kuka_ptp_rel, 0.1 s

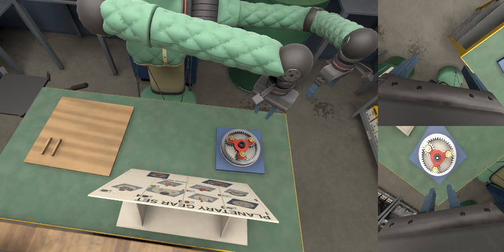R joints 121 -17 -101 65 -55 85 114, 657 438 191, 0 0 -100, -60 -80 0, 28. L joints 128 98 -103 113 -86 114 -134, 494 704 130, 0 0 -100, 50 -87 0, 110. Torso joints 480. Camera 1044 203 746, -50 -1 -86, -4 100 2

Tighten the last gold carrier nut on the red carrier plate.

R: PTP_REL {A1 0.18, A2 -0.01, A3 0.16, A4 -0.07, A5 0.11, A6 0.20, A7 0.02}
